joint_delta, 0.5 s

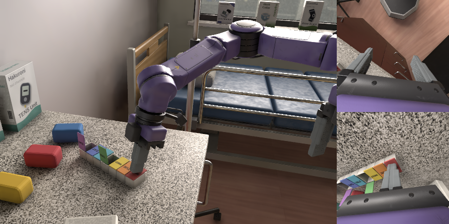R joints 93 59 76 86 68 76 171, 602 -347 43, 25 7 -97, -26 96 0, 0. L joints 122 16 81 108 90 98 -123, 357 -31 215, 0 0 -100, 0 100 0, 94. Torso joints 791. Camera 752 189 478, -35 -82 -45, -93 37 4

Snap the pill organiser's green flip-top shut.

R519427512367536528422501 L499500499499500499499500
